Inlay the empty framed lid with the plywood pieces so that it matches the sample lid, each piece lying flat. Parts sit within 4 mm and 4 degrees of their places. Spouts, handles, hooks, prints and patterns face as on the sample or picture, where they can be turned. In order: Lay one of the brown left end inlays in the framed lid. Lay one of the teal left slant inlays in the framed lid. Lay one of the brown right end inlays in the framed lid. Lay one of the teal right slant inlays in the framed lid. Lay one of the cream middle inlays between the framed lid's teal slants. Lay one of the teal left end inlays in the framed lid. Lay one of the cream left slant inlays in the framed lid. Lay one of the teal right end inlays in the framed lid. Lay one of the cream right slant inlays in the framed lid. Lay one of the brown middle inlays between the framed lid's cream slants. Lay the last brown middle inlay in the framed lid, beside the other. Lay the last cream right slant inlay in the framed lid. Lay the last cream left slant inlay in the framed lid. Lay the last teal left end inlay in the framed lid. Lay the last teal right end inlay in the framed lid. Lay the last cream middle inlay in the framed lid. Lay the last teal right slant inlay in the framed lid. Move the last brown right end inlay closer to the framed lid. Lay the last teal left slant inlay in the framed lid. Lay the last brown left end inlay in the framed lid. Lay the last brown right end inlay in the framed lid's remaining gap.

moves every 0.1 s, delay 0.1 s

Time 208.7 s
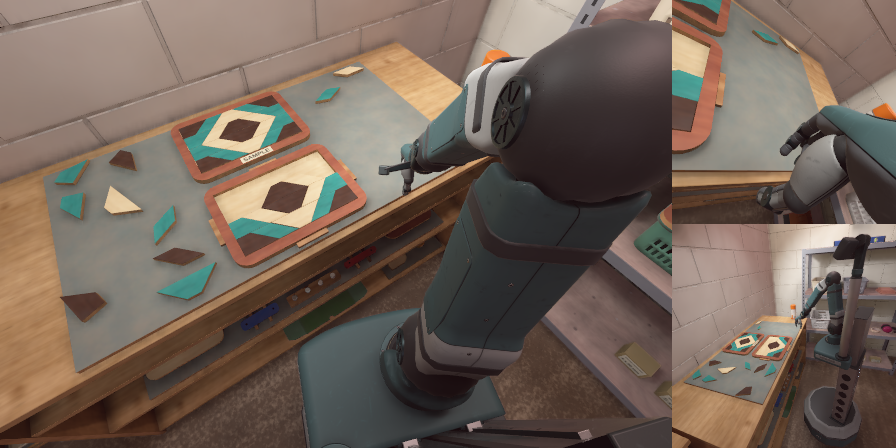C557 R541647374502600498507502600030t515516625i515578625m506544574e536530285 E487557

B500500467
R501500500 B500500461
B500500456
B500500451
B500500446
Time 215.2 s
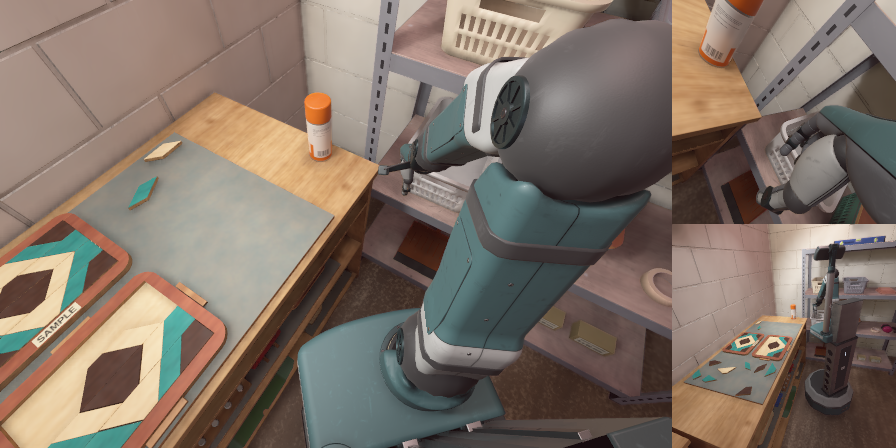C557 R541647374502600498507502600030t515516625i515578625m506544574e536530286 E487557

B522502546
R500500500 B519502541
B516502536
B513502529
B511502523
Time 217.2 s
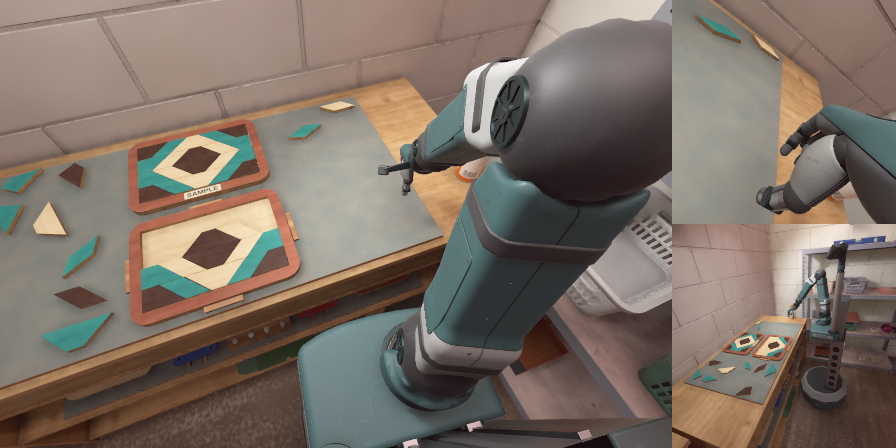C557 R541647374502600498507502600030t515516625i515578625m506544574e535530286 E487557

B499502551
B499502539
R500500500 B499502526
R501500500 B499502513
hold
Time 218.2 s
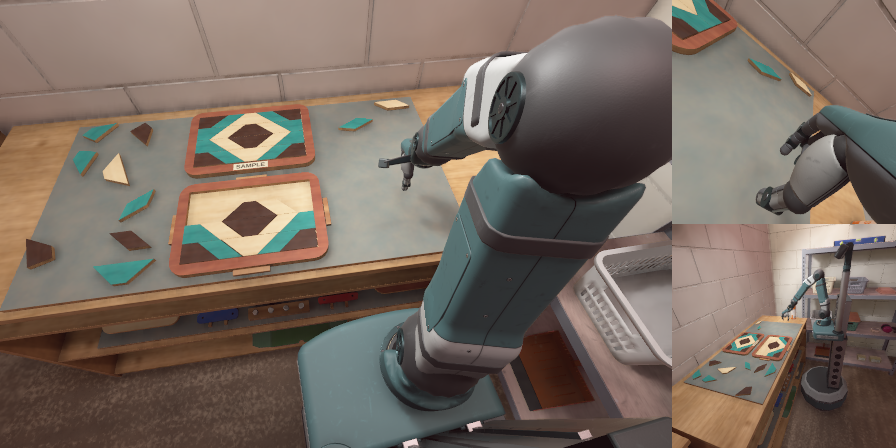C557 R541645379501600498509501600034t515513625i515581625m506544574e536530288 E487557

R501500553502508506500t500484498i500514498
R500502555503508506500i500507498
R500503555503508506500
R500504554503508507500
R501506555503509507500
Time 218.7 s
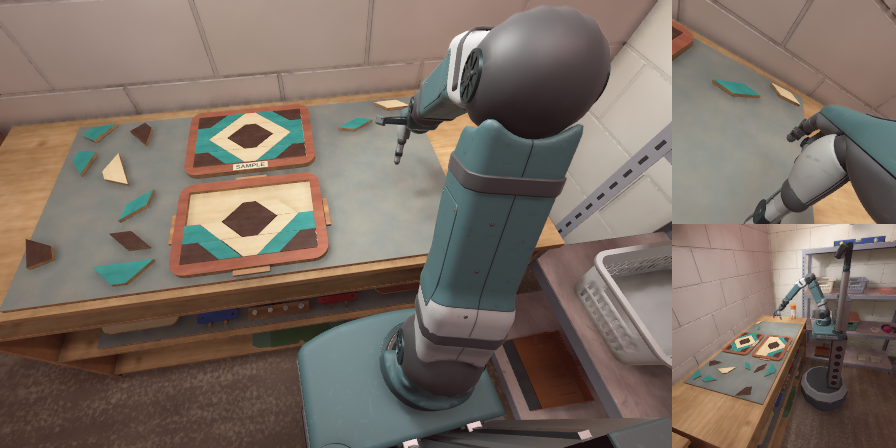C557 R541645407489599502523500597070t515489623i515604624m506544574e537538308 E487557

R501507555503509507500
R501507555503508506500
R501508554503508506500
R501510554503508507500
R501511554504508507500
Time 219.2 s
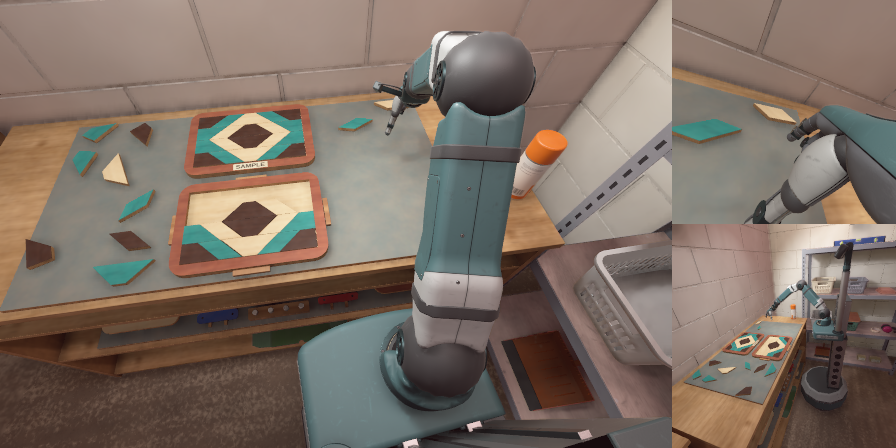C557 R541649440477597509539501592071t515488623i515605624m506544574e539557333 E487557

R501511554504508507500
R501512554503508507500
R501515552503508507500
R501517548503507506500
R500521535503505505500
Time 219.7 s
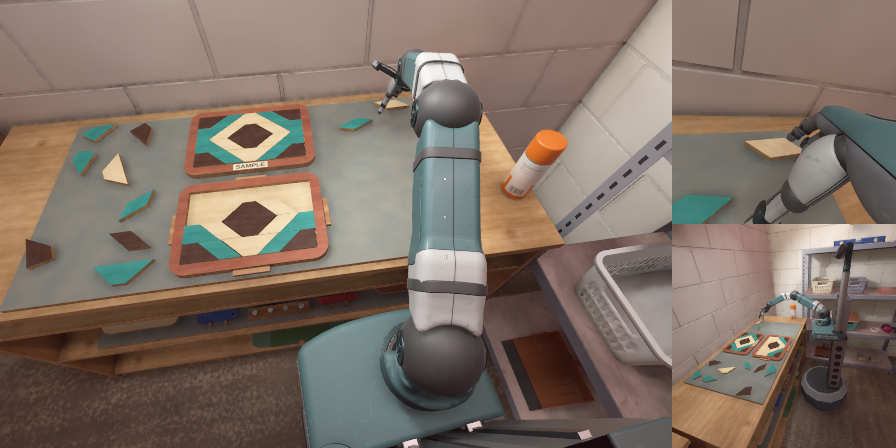C557 R541655466467593516551503586071t515488623i515605624m506544574e540580347 E487557

R500524522502503503500
R501517511
R501508504501501501500
hold
hold
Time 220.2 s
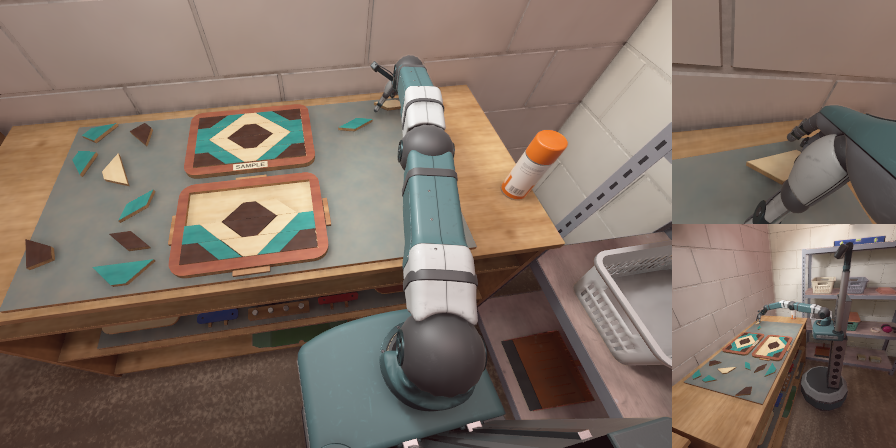C557 R541664477464591520556504583071t515488623i515605624m506544574e540603353 E487557

hold
hold
hold
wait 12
R509504499500501499500
R517509498
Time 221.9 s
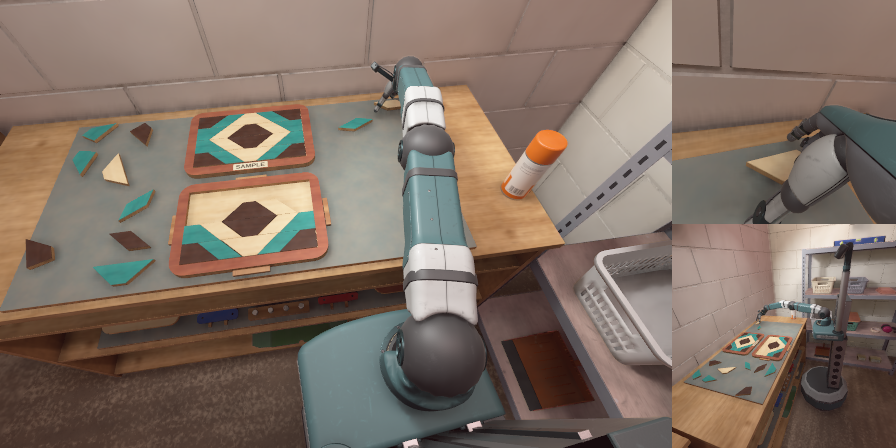C557 R542665477464591520556504583071t515488623i515605624m506544574e541603354 E487557

R516513498500502500500
R510514498
R503509495
R498503491
R494499487
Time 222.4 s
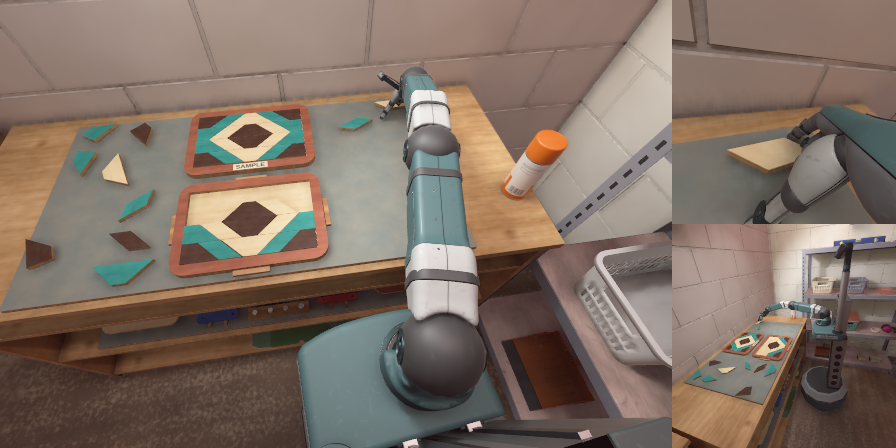C557 R546670475465591521558503582071t515488623i515605623m506544574e542603353 E487557

R492500485501500501500
R491500484
R491500485
R491500486500500501500
R491498488
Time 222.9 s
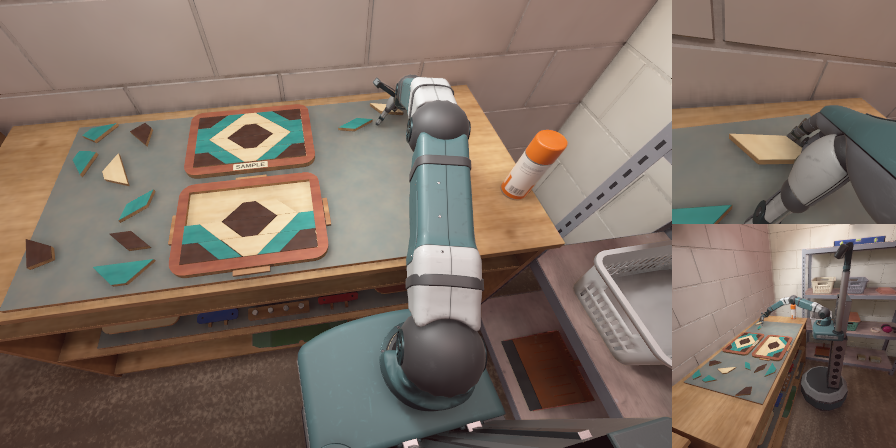C557 R542670467463590522558503582071t515488623i515605623m506544574e541588350 E487557

R494490492
R498483498
R500480505499497497500
R500482510498493494500
R499489515496491492500
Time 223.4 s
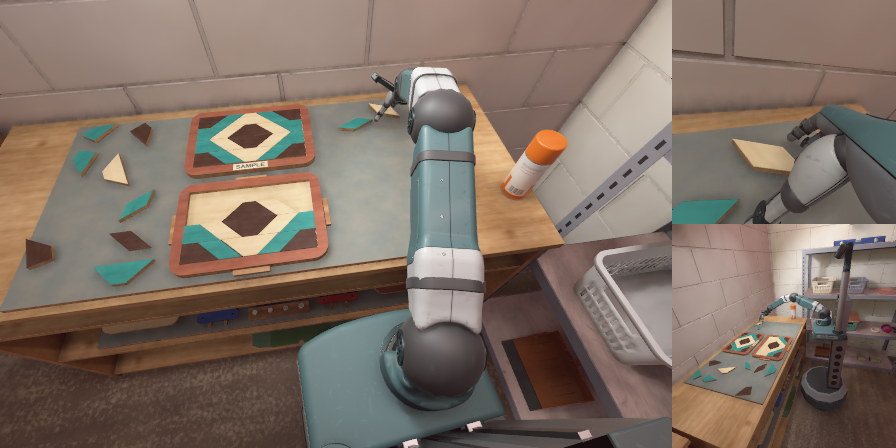C557 R540663466465591521555502584071t515488623i515605623m506544574e540581348 E487557

R499497517496489492500
R499506515497490492500
R499511511498492494500
R500508506499496497500
R500503502
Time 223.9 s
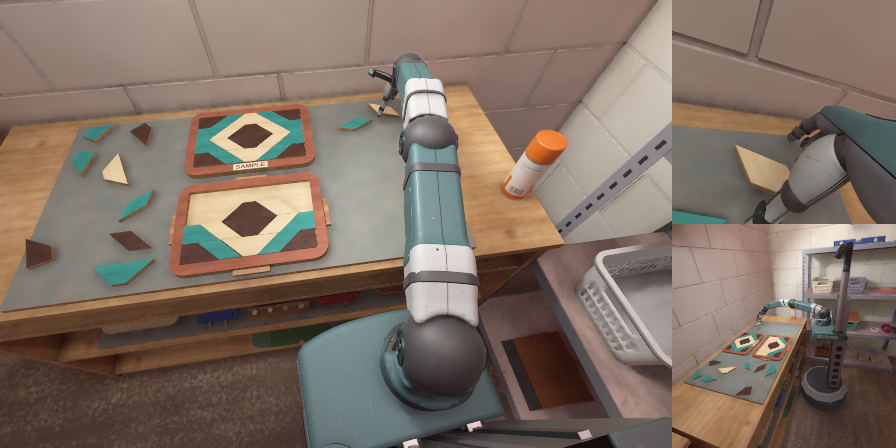C557 R540664473475596510540502591071t515488623i515605623m506544574e539597353 E487557

hold
hold
hold
hold
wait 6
R500507501501503502500t500507501i500485502
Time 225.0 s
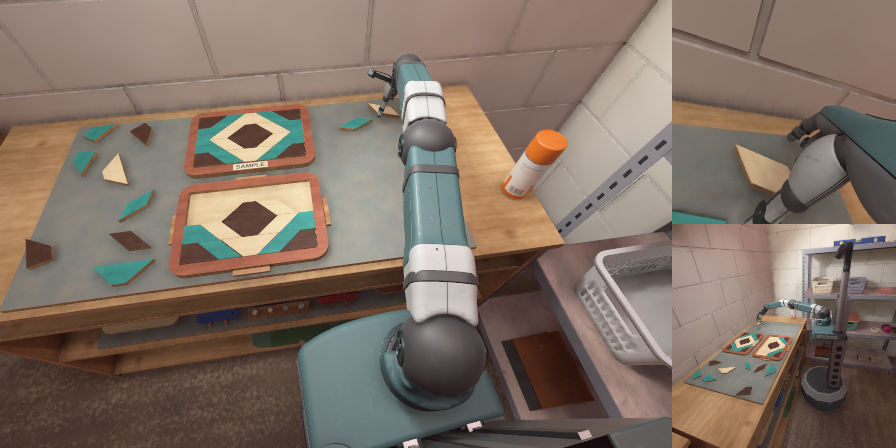C557 R540664473475596510540501592071t515488623i515605623m506544574e539599353 E487557

R501514502502505504500t500511501i500482502
R501516502501504503500t500515501i500484501
R500513501t500512500i500488500
R500507500t500511500i500495500
Rt500512500i500495500
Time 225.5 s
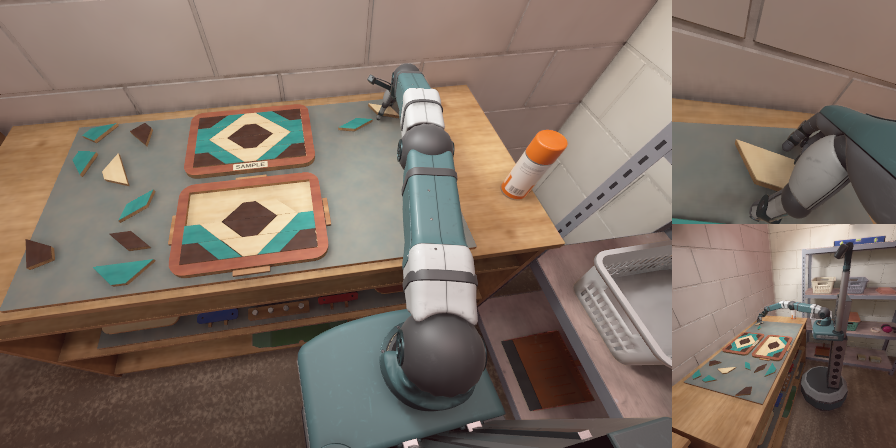C557 R540671474472595513545501589043t515506624i515585625m506544574e540603353 E487557

Rt500505500i500495500
Rt500504500
Rt500503500i500495500
Rt500509500i500490500
Rt500510500i500488500
Rt500500499i500498500
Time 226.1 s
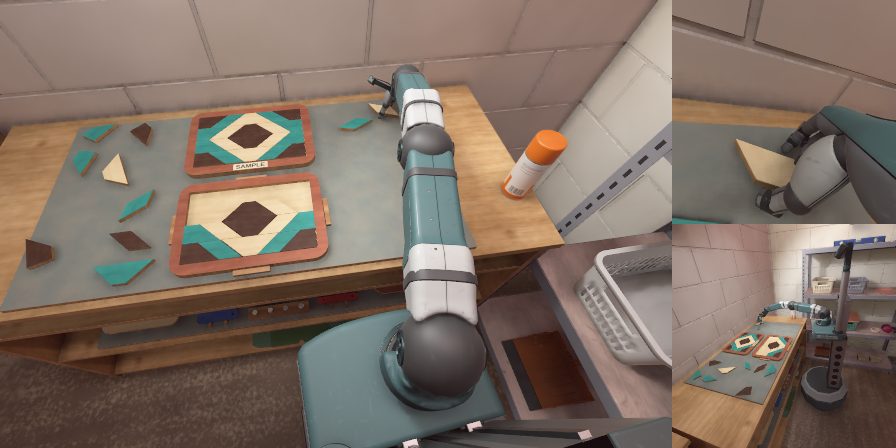C557 R541670474472595513545501589033t515515625i515581625m506544574e540603354 E487557

Rt500504499i501494499m500500499
Rt500509498i501490498m500500497
Rt501511499i501488499
Ri501491499m500500497
Rt501508499i501490499m500500497
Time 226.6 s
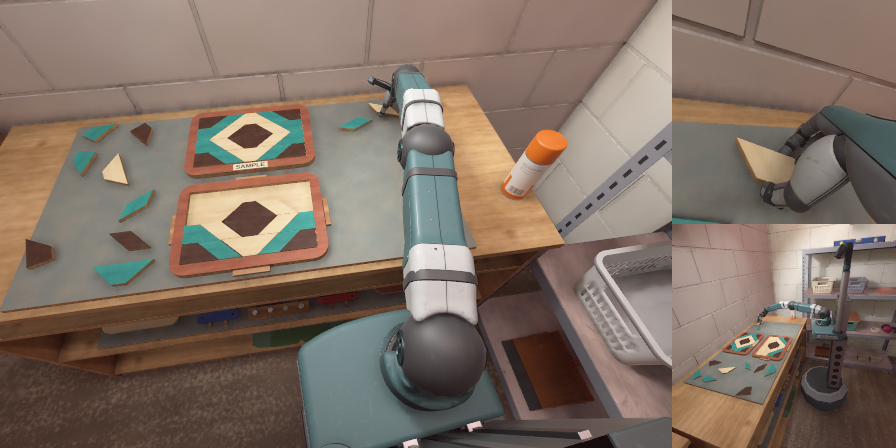C557 R541671474472595513545501589021t515522624i515573625m506544572e540603354 E487557

Rt500509499i501489498m500500497
Rm500500497
Ri501489498m500500497
hold
Rm500500497
R500501499499499499500
R501500497498495496500m500500497
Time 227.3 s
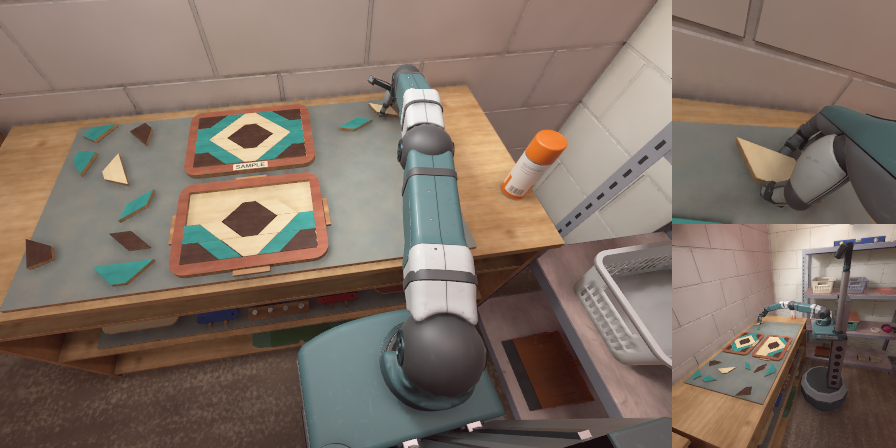C557 R541670474472595513545501589020t515523624i515573625m506544566e540603354 E487557

R503500495496490492500
R505500494496487490500
R506500494496486489500m500501499
R506500493497486489500
R506500493498486490500
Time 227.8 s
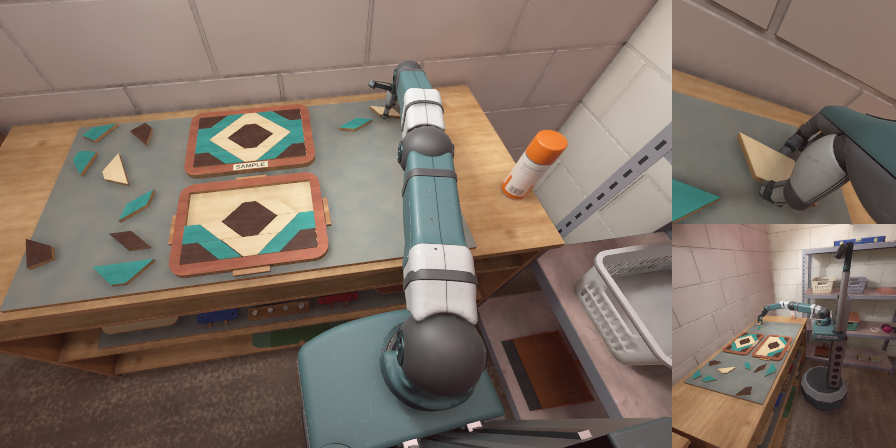C557 R543670471484599503528502596020t516523624i515572625m506544563e540604354 E487557

R506500493498487490500
R505500493498486490500
R505500492499486490500t498508498i501490498
R506501492500486490500t498509498
R506501492500486489500t498508498i501491498
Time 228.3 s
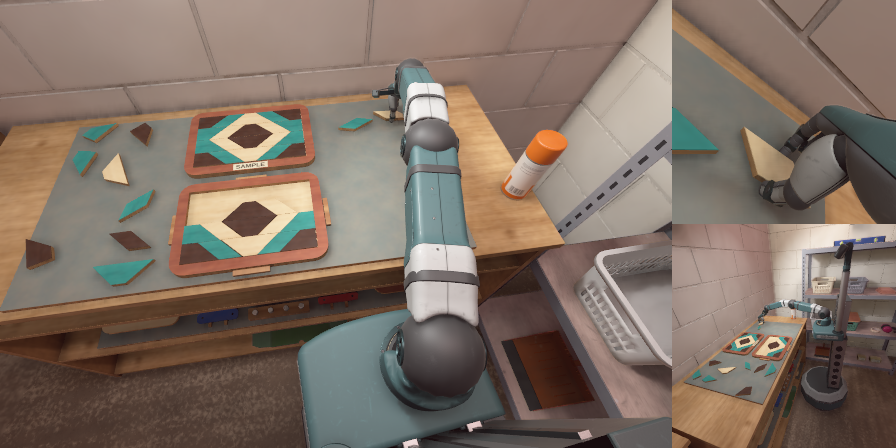C557 R546670467504600498503502600021t516523624i515572625m506545563e541598353 E487557

R506501492501486489500t499504499i501494499
R506501491501487489500t499503499i501495499m500500501
R506499491501488490500t499504499i501493499m500500502
R504491495501493494500i500494499m500500503
R501479498t499504500i500495500
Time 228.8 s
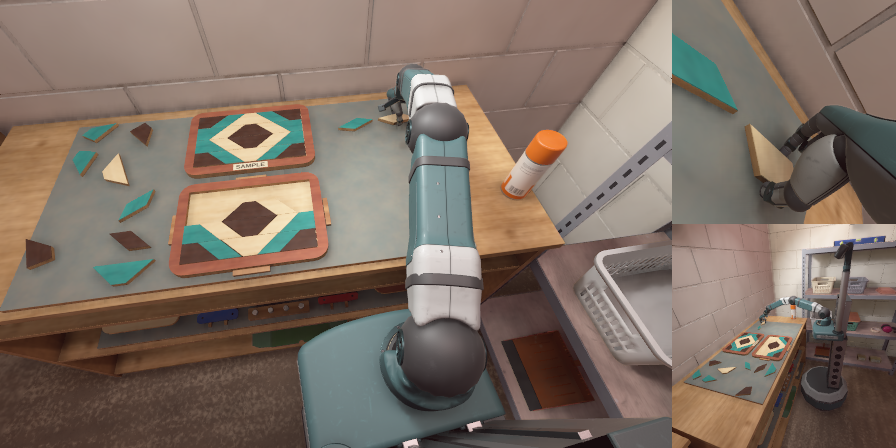C557 R550670462524597504476502597021t515522624i516572625m506545564e541587350 E487557

R500466499m500499502
R497459498499500500500
R483467487499499501500
R467480475498498502500t501505499m500500501
R459488469498498503500t501504499i501496499
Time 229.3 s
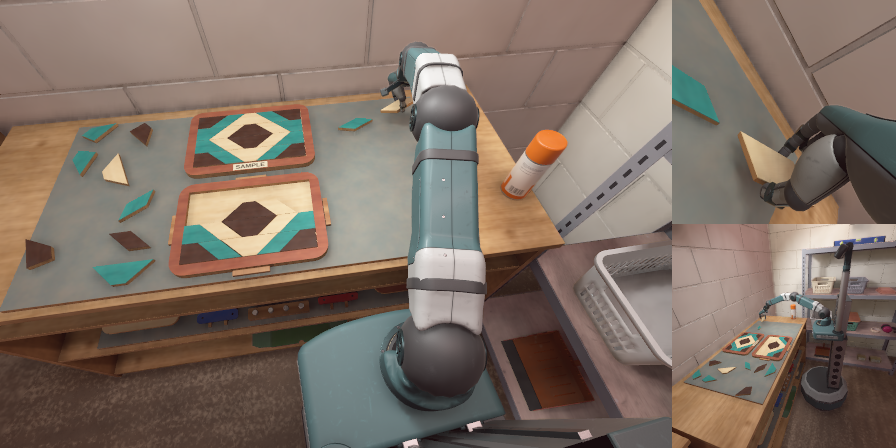C557 R547655460524597504475502597021t514521625i515572626m506544566e539577346 E487557

R458493469497498503500t501505499
R458496469497498503500i500495499
R457496469497497503500t500508499i500493499m500500499
R457496469497497503500t501509498i501491498m500501498
R457497468496497503500t500510498i501490498m500500497
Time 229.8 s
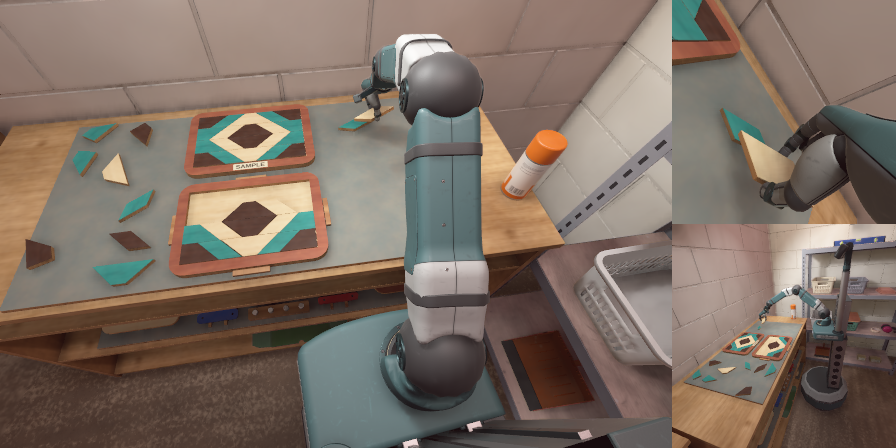C557 R525650443519598502470504595021t515522624i515572625m506544567e531560335 E487557

R457498469496497503500m500500497
R457498469497496502500t501510498m500500498
R456499468497496502500
R456499468497496502500m500501499
R456499469496496502500
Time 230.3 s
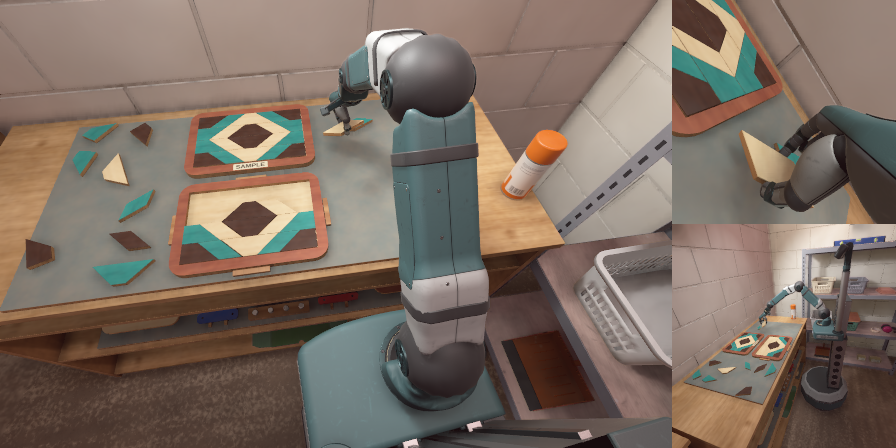C557 R499649424514599497463508593021t515522624i515572625m506545563e521550324 E487557

R456500469496496502500
R456501468497495502500
R456500468497495502500
R456500468496495502500
R456500468496495501500
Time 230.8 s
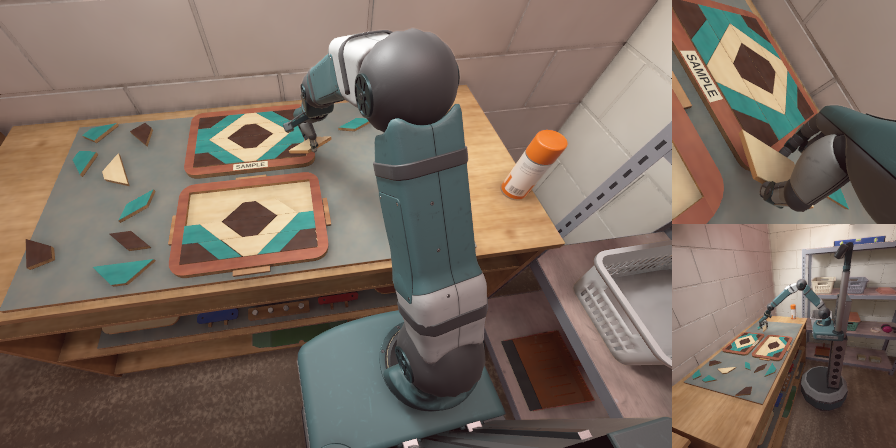C557 R479649408511599493455511589021t515522624i515572625m506545563e515546319 E487557

R456502468496494501500
R456502468497494501500
R456502468497494501500
R456502467497494501500
R455503467496495501500
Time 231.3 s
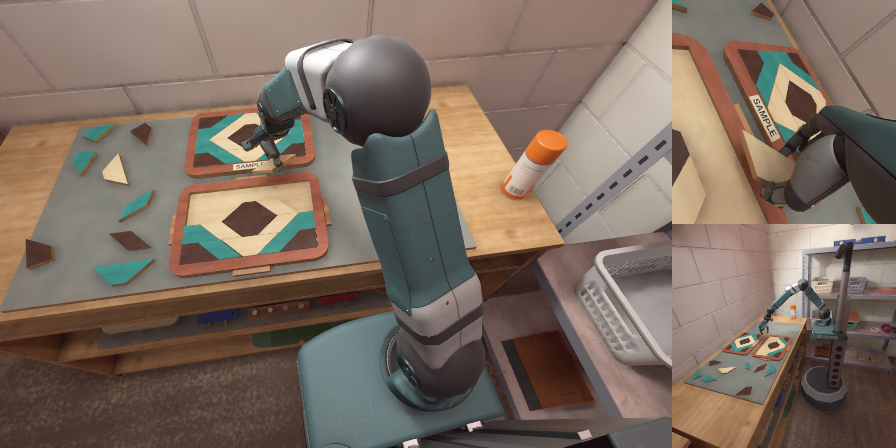C557 R456650391511599488446516582021t515522624i515572625m506545563e507545313 E487557

R455504468496495501500
R456505468497494500500
R457507468497494500500
R459510469497495500500
R463515472497496500500
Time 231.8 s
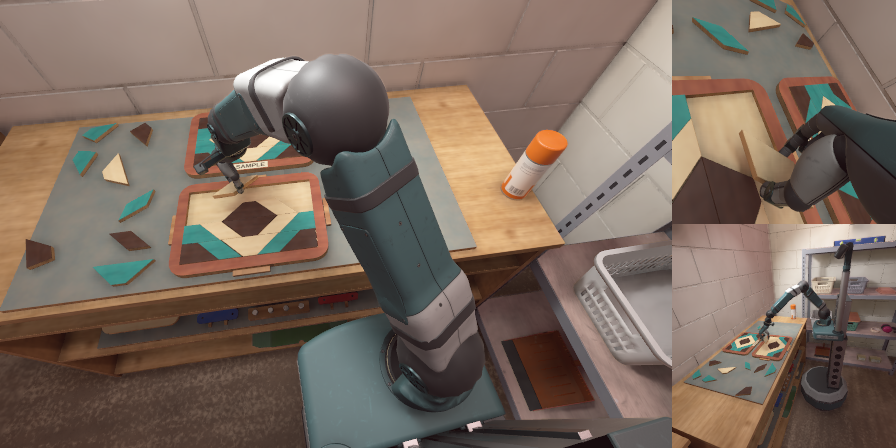C557 R430653373512598482436521574021t515522624i515572625m506545563e495549309 E487557

R477521483
R492525493t499508499i501492499
R499517498t499507499i501493499
Rt499504499i501496499m500500501
Rm500499502
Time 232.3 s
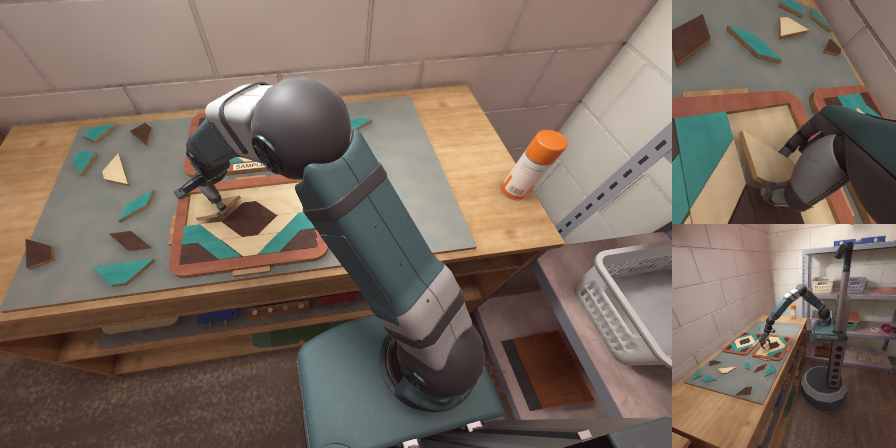C557 R422663366512597480434523572021t514522624i515572625m506545563e490553310 E487557

R500499500500499500500m500499503
hold
hold
R500505501
R500510501
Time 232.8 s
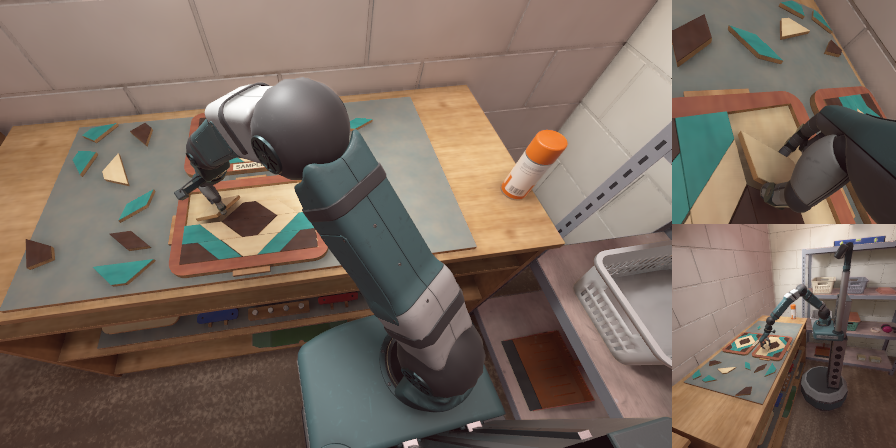C557 R422663366513597481434523571021t514522624i515572625m506544566e490553310 E487557

R500511501
R500508500
Rt501505500i500496500m500500501
R501501500
hold
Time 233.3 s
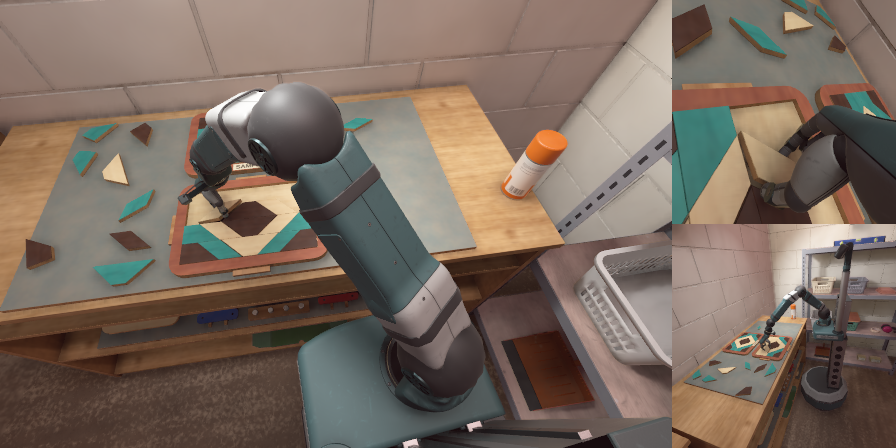C557 R422667367513597481434523571021t514522624i515572625m506544566e488555311 E487557

hold
Rt501503499
Rt500501500i500499500
Rt500499500i500501500
Rt500497500i500504500
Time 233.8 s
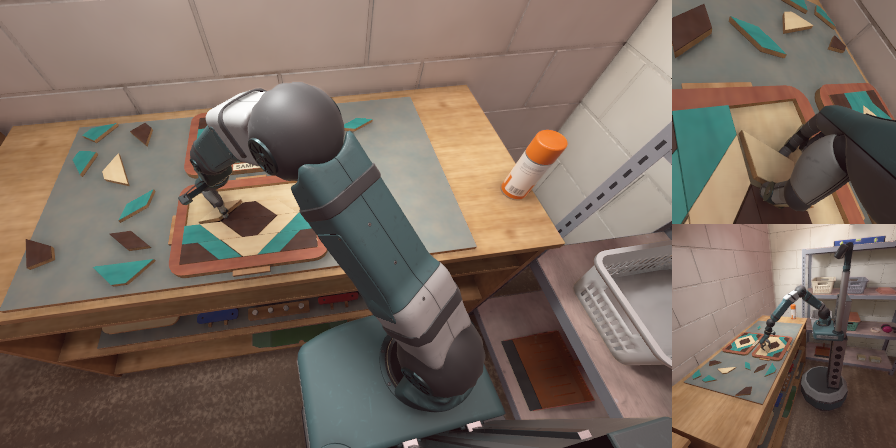C557 R422667367513597481434523571022t515521624i515573626m506544567e488555311 E487557

Rt500495500i500505500
hold
Ri500502500m500499503
hold
Rt500499500
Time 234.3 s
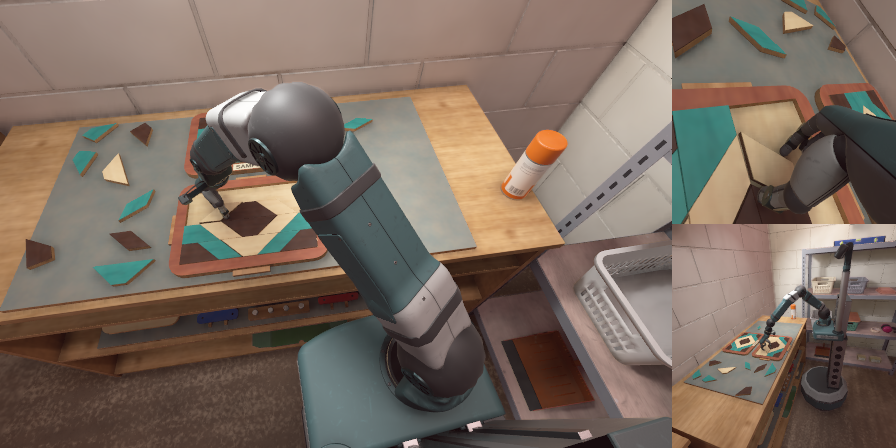C557 R422667367513597481434523571029t515517624i515578626m506544567e488555311 E487557

R501500498
R503500497
R504500496
R504500496
R501500496
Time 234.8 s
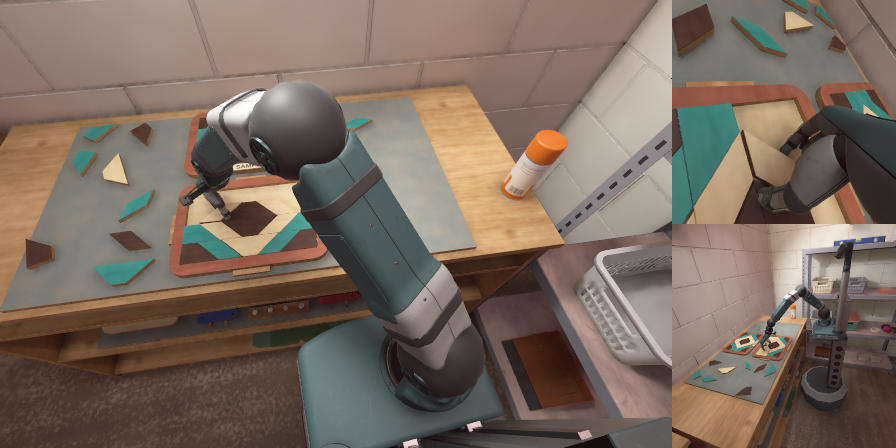C557 R423667365513597481434523571030t515516624i515578626m506543569e489554311 E487557

R499500497
hold
hold
hold
R498500501
R497498502i501500499
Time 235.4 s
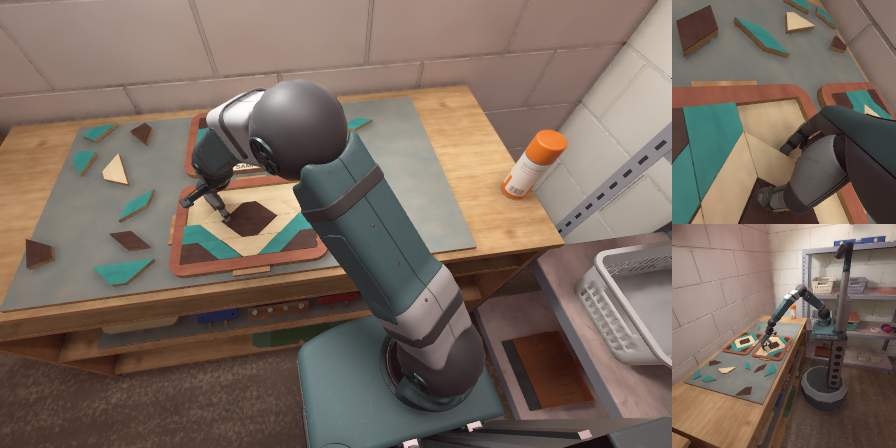C557 R423667365512597481434523571030t515516624i515578626m506543569e489554310 E487557

R498492501
R498487498i500499500m500500502
R495492493500500501500i499500501m500500503
R492502489m500500504
R494509492499500501500
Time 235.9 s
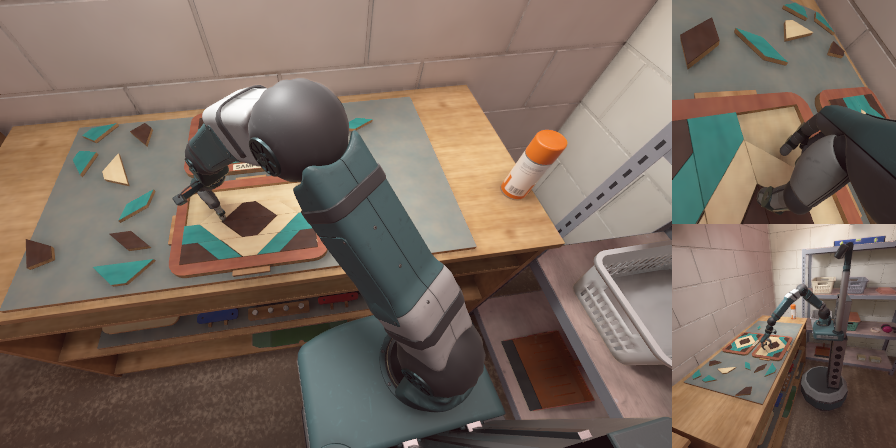C557 R421664363512597481433522571029t515516624i515578626m506543572e489553309 E487557

R498511497
R501508499
R502503499500500500500
R503501498
R503501498i501499499
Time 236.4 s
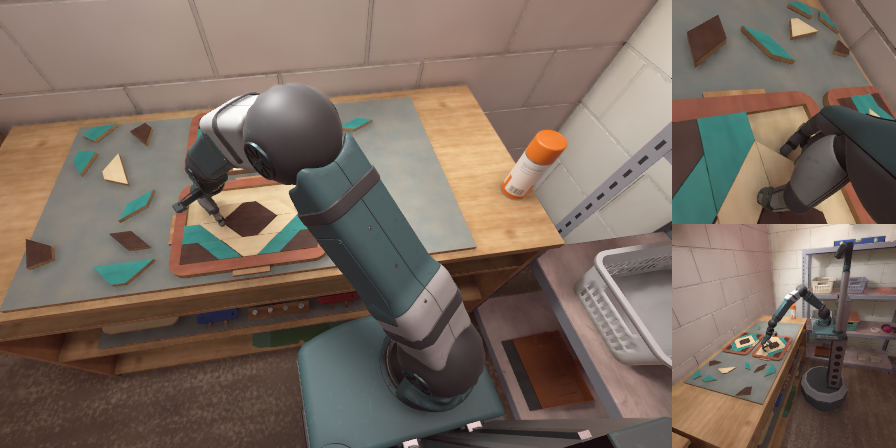C557 R420667361511597480433522571030t515516624i515578626m506543574e488554309 E487557

R502501498
R500501498
R499500498
hold
hold
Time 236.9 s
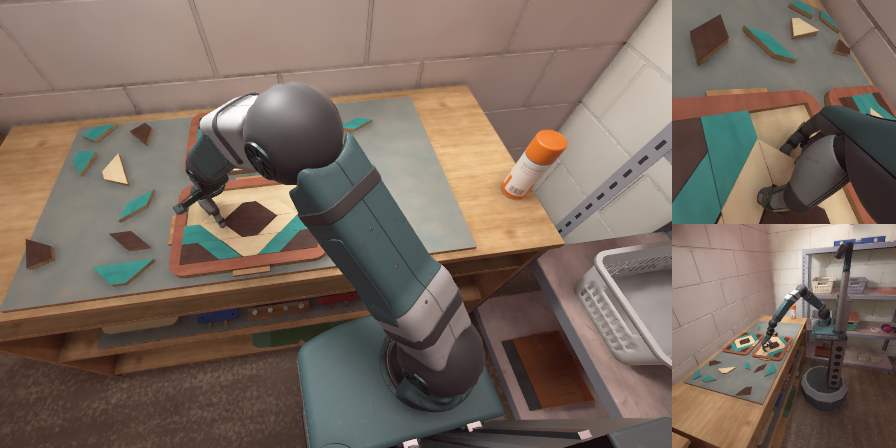C557 R420667360511597480433522571030t515516624i515578625m506543574e488553309 E487557

hold
R499499501i500499501
R497497502
R497489501
R501479500m500500501
R514473500501501501500
R527472501502502501500
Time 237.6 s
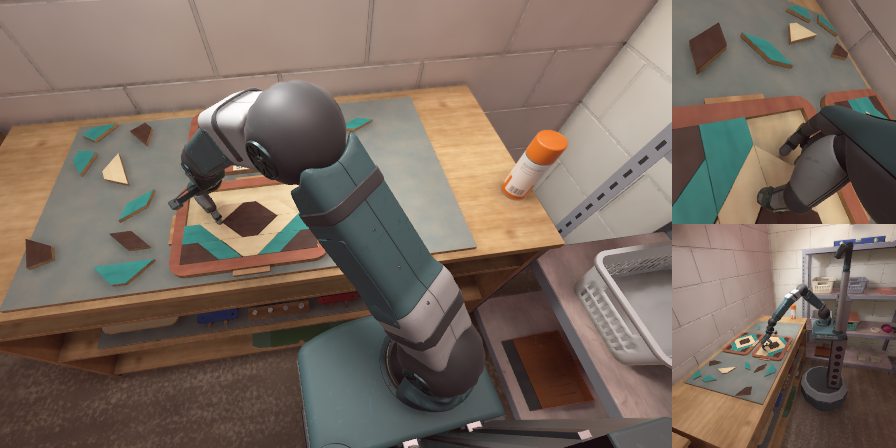C557 R421661361511597480434522571029t515516624i515577626m506543574e492549306 E487557

R539475502503503502500
R545480502504504502500
R548484502504504501500
R549486503504504501500
R550488503504505501500
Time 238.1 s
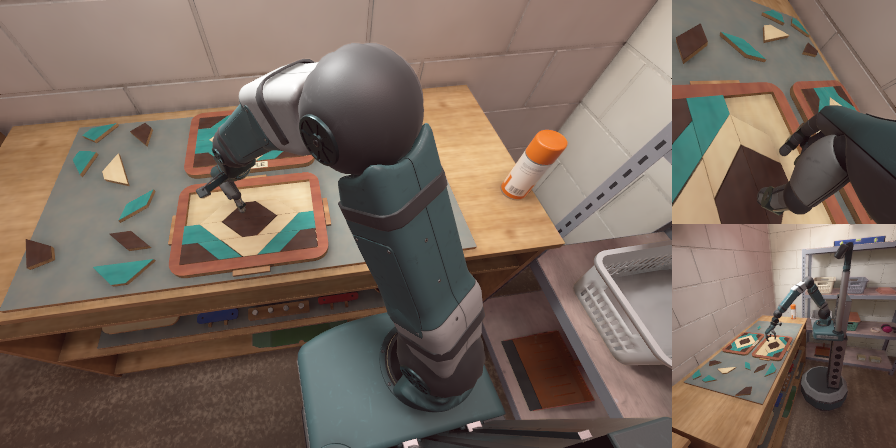C557 R443650362506599486438515577029t515516624i515577626m506543575e508537298 E487557

R551490503504506501500
R551491503504507500500
R552493503504507500500
R552495503504507500500
R552498503505508500500
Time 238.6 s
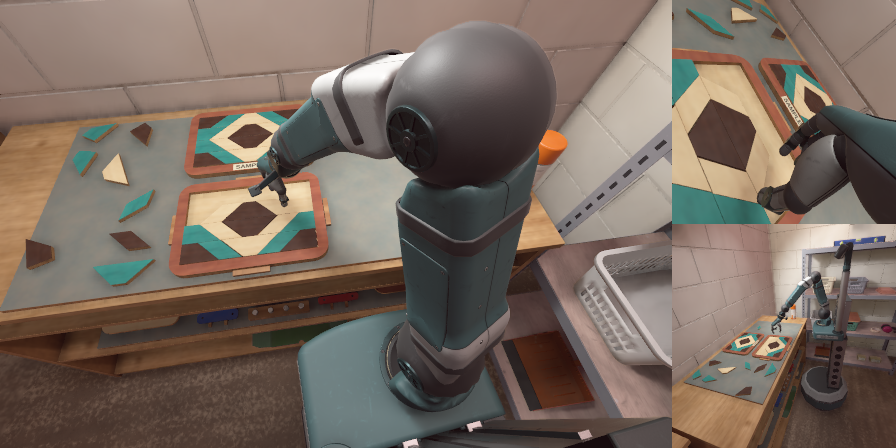C557 R467645363503600493446508584029t515516624i515577626m506543575e520532289 E487557

R548504504504508500500
R541508504503507499500
R525507503502504499500
hold
hold
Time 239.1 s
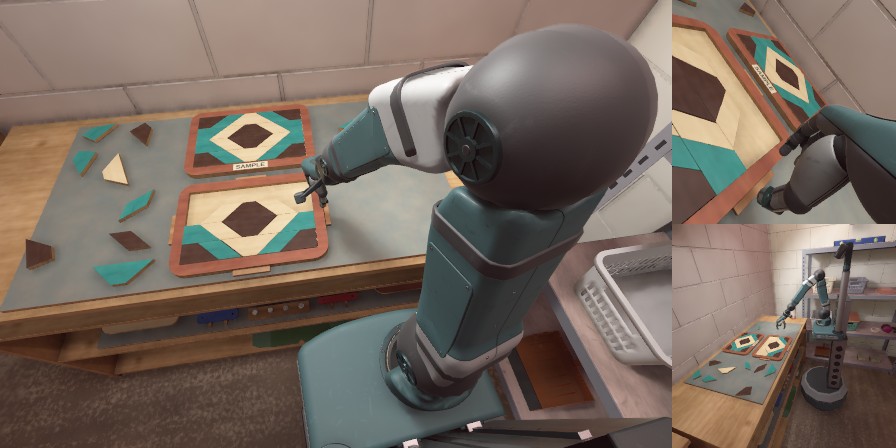C557 R488647364502600499457502590029t515516624i515577626m506543575e527530284 E487557

hold
hold
hold
B498500504
B493500517
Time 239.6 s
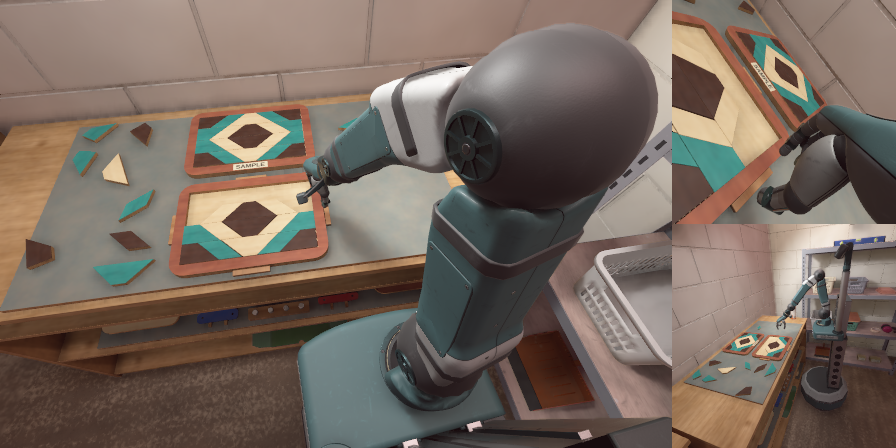C557 R488647364503600499457502590029t515516624i515577626m506543575e527530284 E487557

B485500536
R500499498 B478499552
R500499498 B474499561
B474498563
R500500500 B476499559
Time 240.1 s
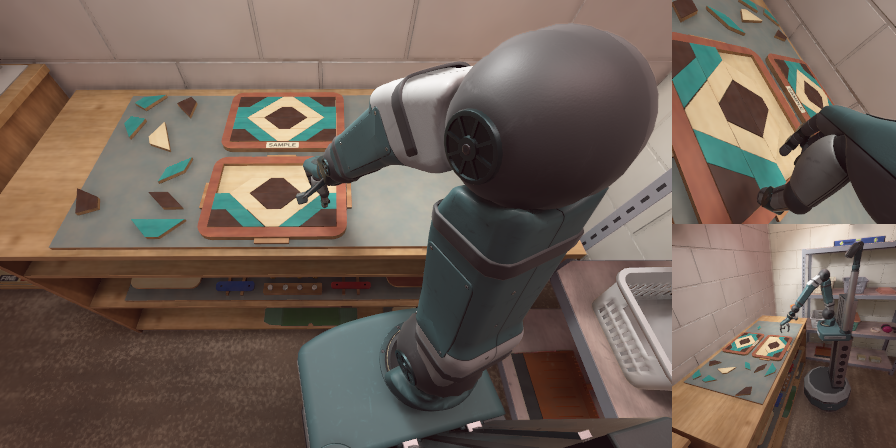C557 R488647364503600499457502590029t515516624i515577626m506543575e528530286 E487557

B480499548
B486499532
B494500515
R501501502 B499500505
B501500509
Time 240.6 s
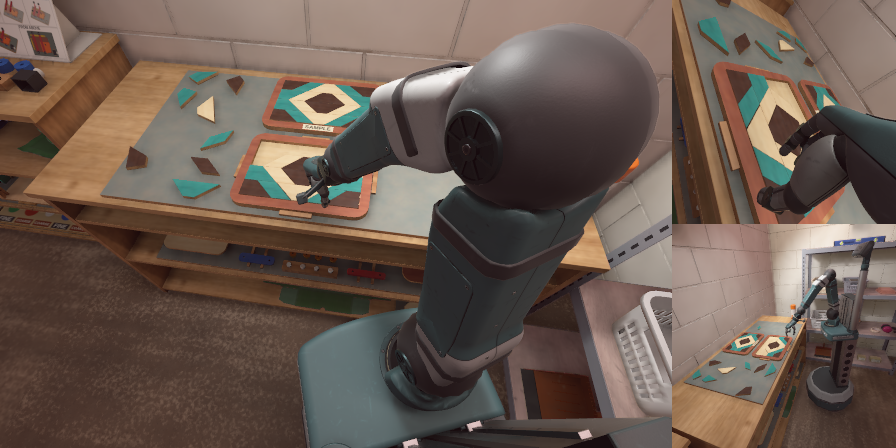C557 R488647364503600500457501590029t515516624i515577626m506543575e527530284 E487557

B500500518
R499499499 B500500528
B500500536
B500500544
B500500550
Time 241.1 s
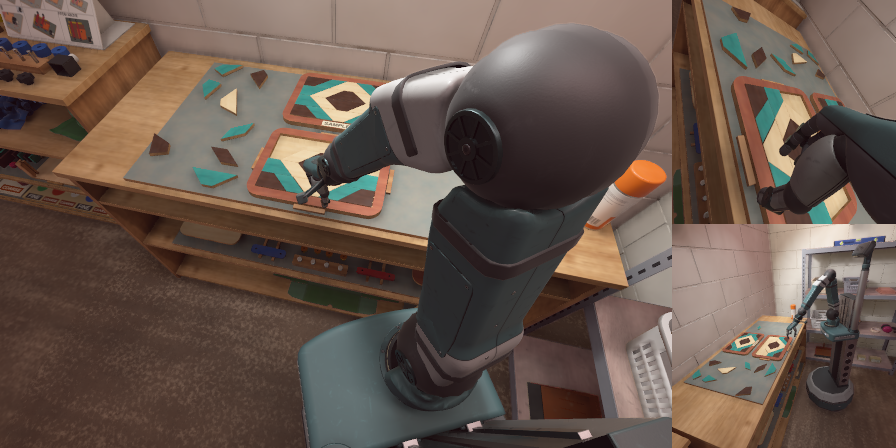C557 R488647364503600499457502590029t515516624i515577626m506543575e528530284 E487557

B500500557
R499500500 B500500563
B500500568
B500500572
R500500499 B500500576
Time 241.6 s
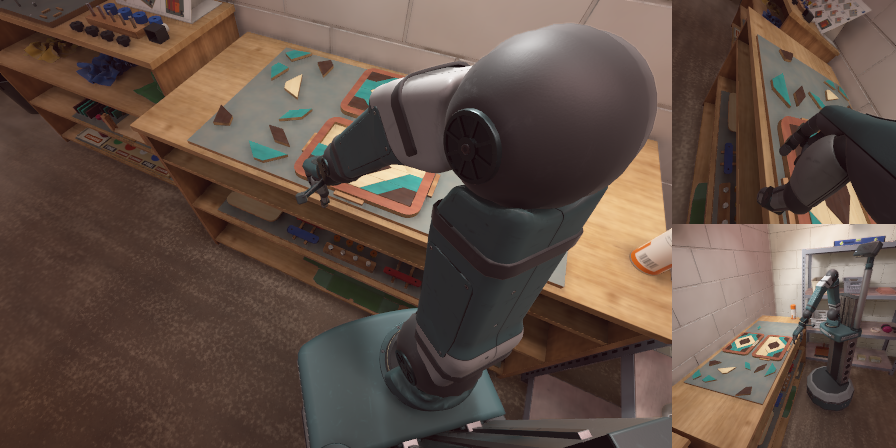C557 R488647364503600499457502590029t515516624i515577626m506543575e527530284 E487557

B500500579
B500500581
B500500582
B500500582
B500500582
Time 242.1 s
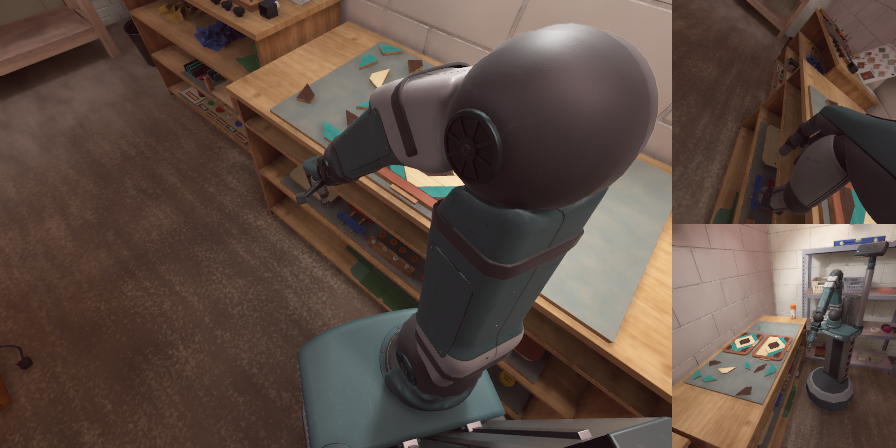C557 R488647364503600499457502590029t515516624i515577626m506543575e528530284 E487557

B500500580
B500500578
B500500575
B500500571
B500500566
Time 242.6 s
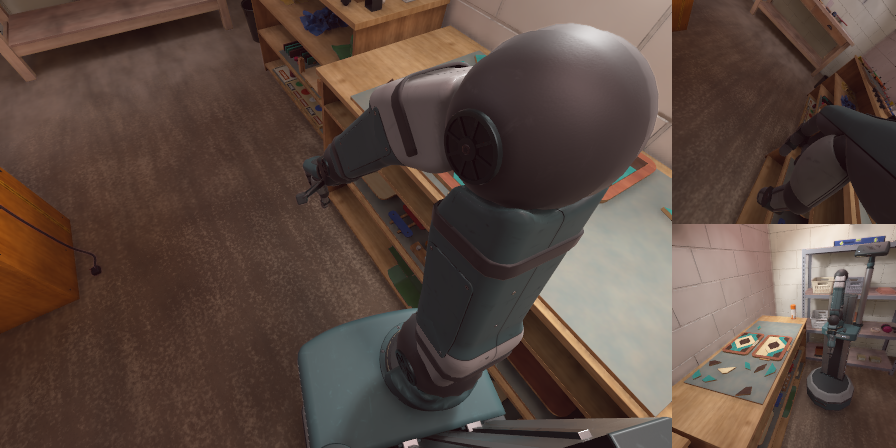C557 R488647364503600499457502590029t515516624i515577626m506543575e528530284 E487557

B500500560
B500500555
R500500500 B500500548
B500500541
B500500533
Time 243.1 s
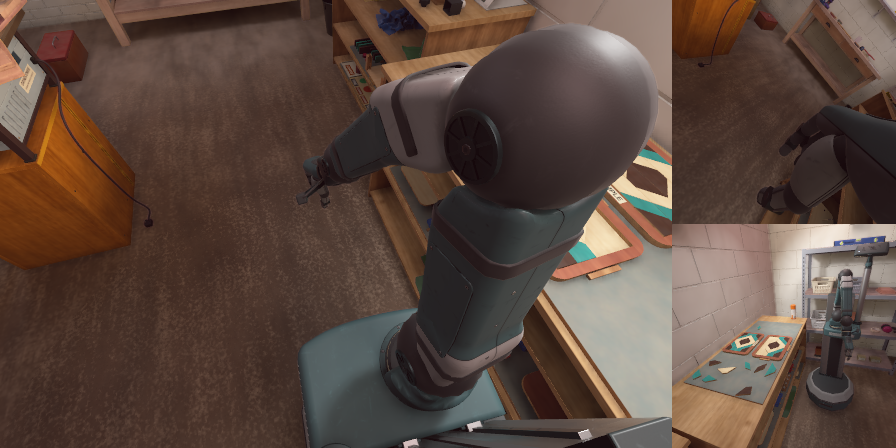C557 R488647364503600499457502590029t515516624i515577626m506543575e527530284 E487557

B500500525
R501500501 B500500516
B500500508
hold
hold
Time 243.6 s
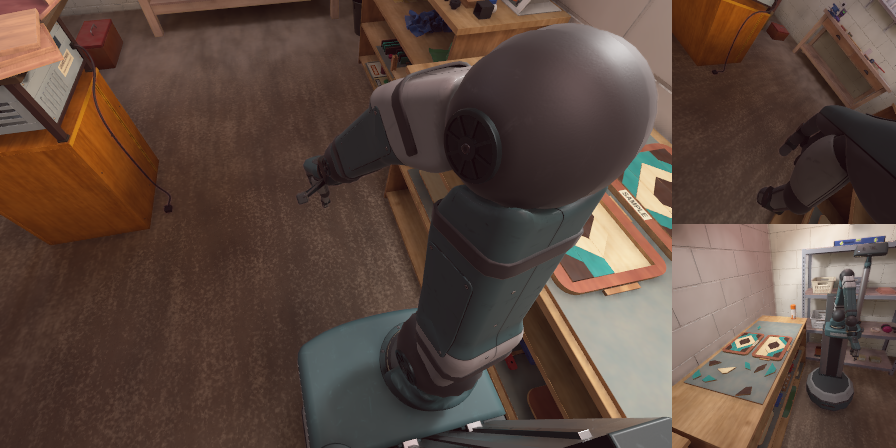C557 R489647364503600499457502590029t515516624i515577626m506543575e527530284 E487557

hold
B502500500
B507500500
B514500500
B520500499
B527500499
